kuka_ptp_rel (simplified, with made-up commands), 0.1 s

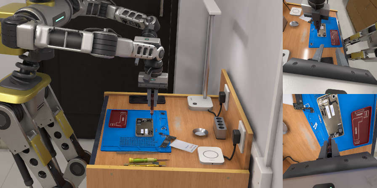R joints 87 -2 -109 67 -86 72 150, 465 54 85, 0 0 -100, -99 -15 0, 11. L joints 35 75 -44 105 -53 67 -78, 380 235 184, 0 -80 -60, -100 0 0, 40. Torso joints 388. Base. Camera 797 -1607 825, -20 90 -38, 97 23 3

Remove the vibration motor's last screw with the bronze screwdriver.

R: GRIP(0.0)
